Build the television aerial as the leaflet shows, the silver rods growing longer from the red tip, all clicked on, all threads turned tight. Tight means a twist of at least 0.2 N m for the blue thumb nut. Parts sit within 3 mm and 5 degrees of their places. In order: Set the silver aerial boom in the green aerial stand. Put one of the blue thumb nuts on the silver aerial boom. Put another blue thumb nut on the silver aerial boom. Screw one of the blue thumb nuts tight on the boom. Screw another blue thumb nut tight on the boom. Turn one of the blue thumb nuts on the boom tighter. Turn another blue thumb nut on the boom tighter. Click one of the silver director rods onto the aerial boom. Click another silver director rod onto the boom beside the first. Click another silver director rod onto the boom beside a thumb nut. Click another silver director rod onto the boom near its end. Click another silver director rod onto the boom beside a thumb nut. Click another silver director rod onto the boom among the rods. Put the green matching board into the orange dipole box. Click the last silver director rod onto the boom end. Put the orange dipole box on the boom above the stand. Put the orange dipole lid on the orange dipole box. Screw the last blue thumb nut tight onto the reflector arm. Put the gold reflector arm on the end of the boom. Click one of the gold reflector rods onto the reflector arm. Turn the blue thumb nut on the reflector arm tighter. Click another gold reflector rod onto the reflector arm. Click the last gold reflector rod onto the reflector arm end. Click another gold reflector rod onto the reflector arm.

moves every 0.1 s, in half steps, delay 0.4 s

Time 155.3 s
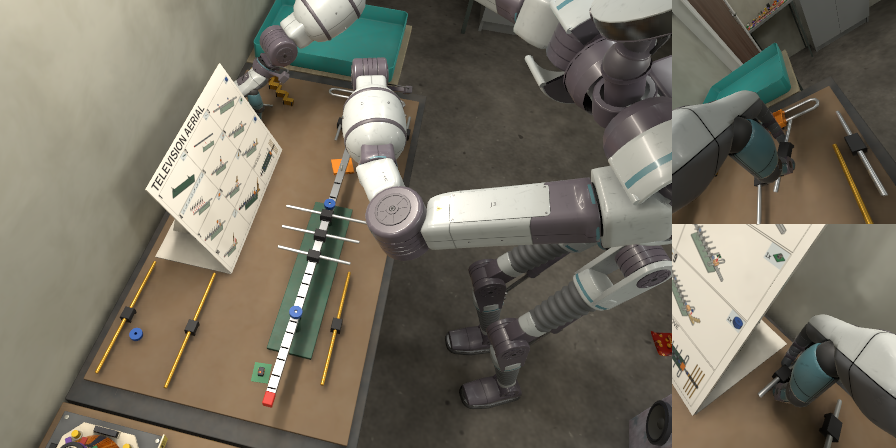C554 R446772535503598482401500485017t520531653i523584655m509554593e561664587 L534760541500600500498500400014t521467653i523419654m509446580e538707400

Rt506541483i505460482m500500496 L464470405500468500500e503490407
Rt507537486i502462484m500500496 L467474401499468498500e507492410
Rt507532489i505469488m500500496 L469476400497468499500e511492412
Rt507531490i505469489m500500496 L469478400498468501500e514490415
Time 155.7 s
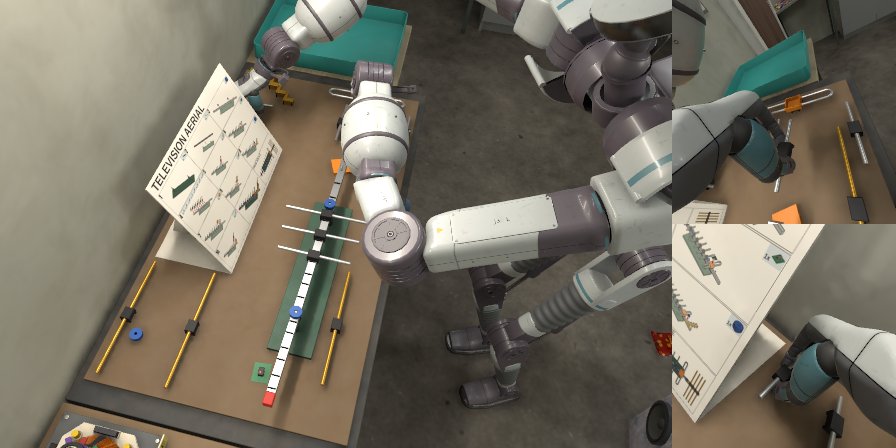C554 R446772535502598482401500487012t520535653i529581655m509553590e561663587 L527751521500600501522501402014t521467653i523419654m509445579e537705379

Rm500500496 L470480399498468501500
Rt506533489i505468488m500500496 L472482398499468498500
Rt506532489m500501497 L473484400499468498500
Rm500501498 L470486399497468499500e527490424
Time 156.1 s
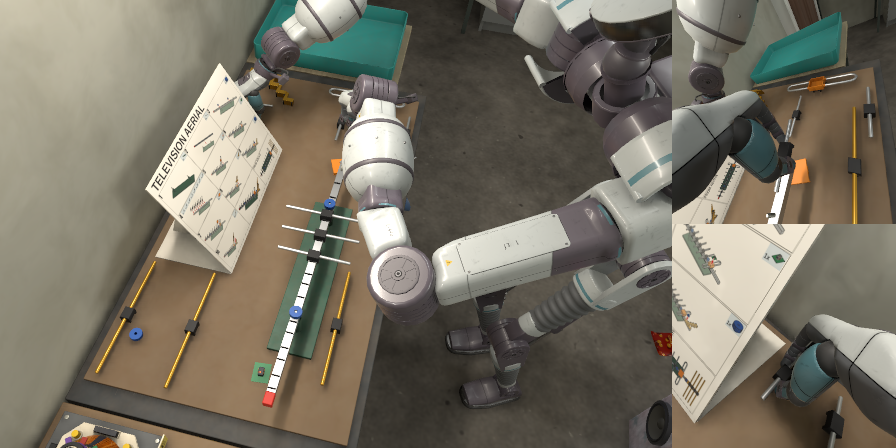C554 R446772535502598482401500487013t519534653i523581654m509554585e561664587 L520745500500600501545501411014t521467653i523419654m509445579e539703359

Rm500502498 L469488397497468499500e528486425
Rt507534488 L468490398497468499500e532488428
Ri506467487 L466494399497468499500e535492433
Rt506535487i506466486 L464496400498468501500e536492435
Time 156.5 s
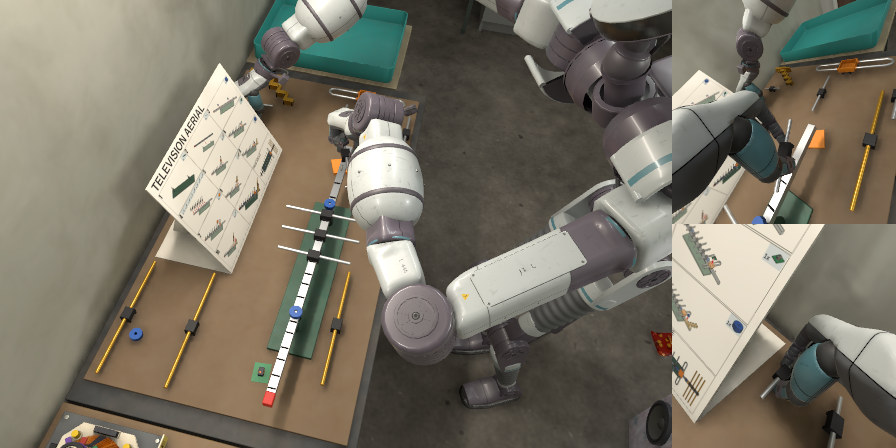C554 R446772535502598482401500487013t520534653i523581655m509554580e562664587 L513741477500600501565501424014t521467653i523419654m509445579e545703341

Rt506536487i506465486 L462498401500468500500e538492438
L461500400500466500500e538492443
Rt507531490i498468488m500500499 L460500401498466501500
Rt507524493i498475491m500501498 L464506400497468499500
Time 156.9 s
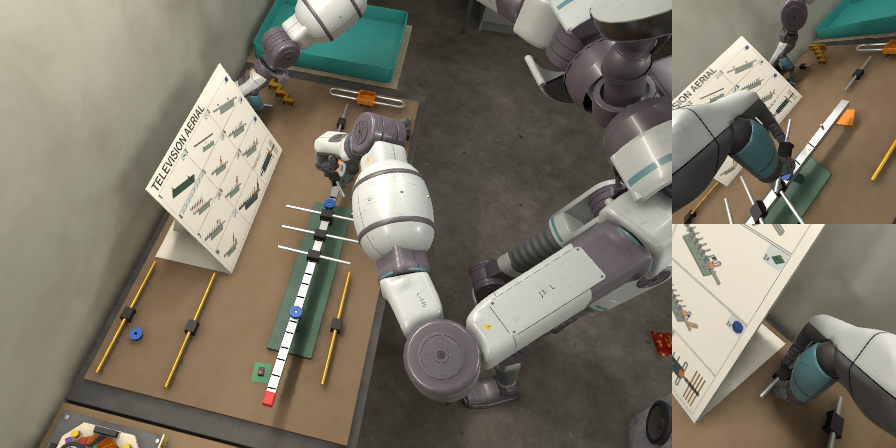C554 R446772535502598482401500487014t521534653i524581655m509556578e561664587 L506739455500600500582500442014t522467653i523419654m509445579e553701325

Rt507520495i499479494m500500499 L466504399497468499500
Ri502480495 L469506397498468501500e540490450
Rm500499501 L471508396498468501500e541488452
Rt503522494i503479494 L475508396500468500500e543492456
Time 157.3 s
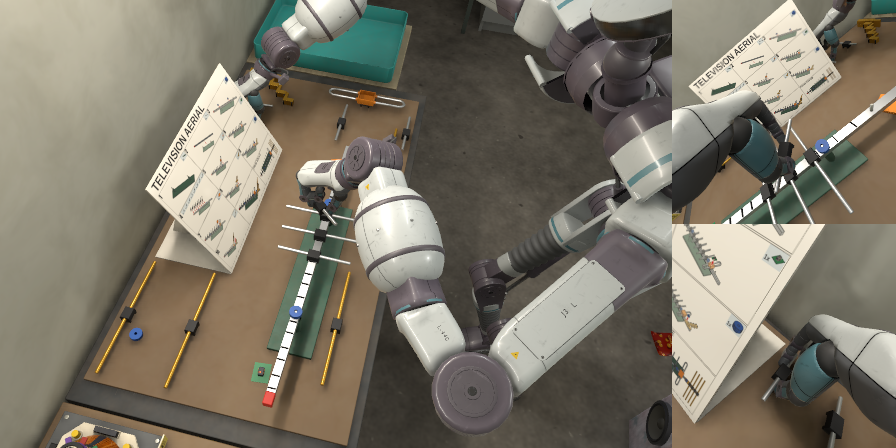C554 R446772535502598482401500487014t520534653i525581655m509556578e561664587 L498739433500600501594500465014t522467653i523419654m509445579e562700313

Rt503523494i504478493 L480508396500468500500e544494457
Ri504477492 L486512394498468501500e545494459
Rt503524493i504476492 L487512396497468499500e545494462
Rt503525492m500500501 L488514402497468499500e541494467
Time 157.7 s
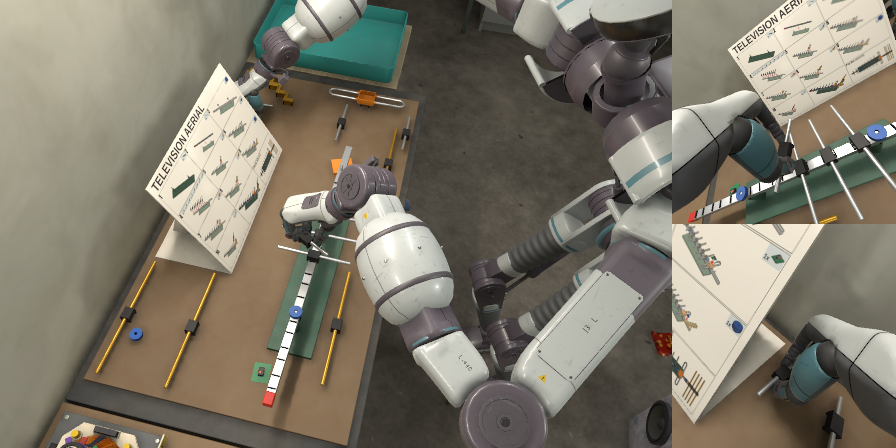C554 R446772535502598482401500487015t523534653i523582655m509556578e561663587 L491740410500600500599500488014t522467653i523419654m509445579e572698302

L491516410498472501500e538496470
L494520422500476500500e534498475
Rt503528492i504475492 L495520440500480500500
L496522465498488501500
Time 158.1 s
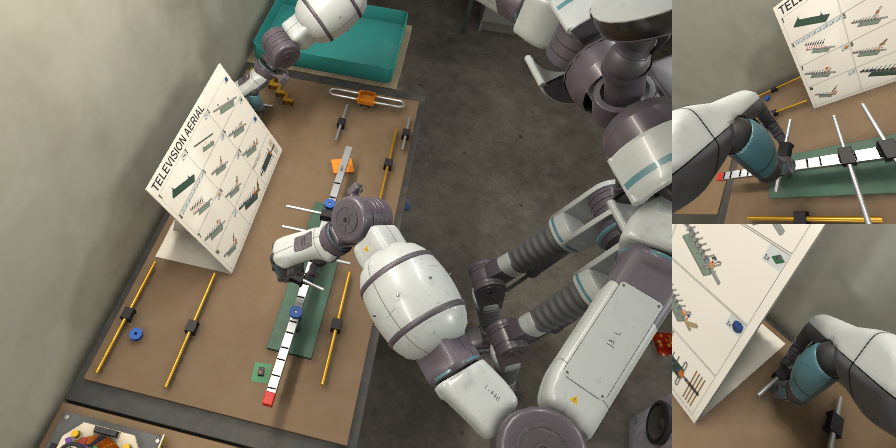C554 R446772535502598482401500487015t523533653i523581655m509556578e561663587 L488743387500600500599500513014t521467653i523419654m509445579e581697294

L498524485497494499500
L500516496
hold
Rt503528491i504473491
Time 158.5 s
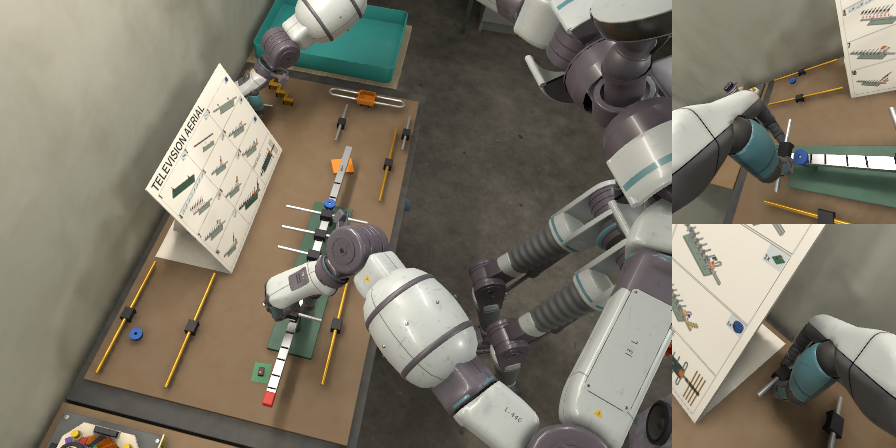C554 R446772535502598482401500487015t523533653i523581655m509556579e561664587 L487747372500600501596500529014t521467653i523419654m509445579e587697290

Rt503529490i504472490
Rt503530490i505471490
Rt503531490i505470489 L498506501
Rt503532490 L497512502500502500500
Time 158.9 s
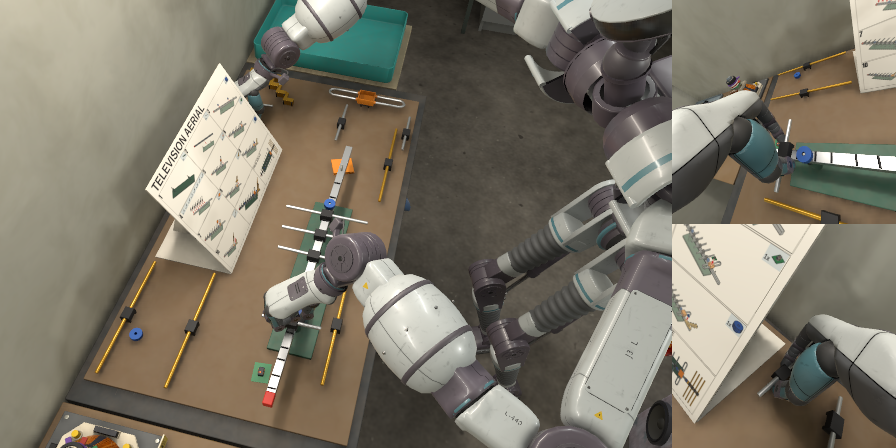C554 R446772535502598482401500487015t522533653i523581655m509556579e561664587 L487750371500600500595500531014t522467653i523419654m509445579e587698290

Rt504533489i506469488 L498516501
Ri506468488 L498512501
Rt504534488i505467487 L500510500
Rt505534488 L500512500
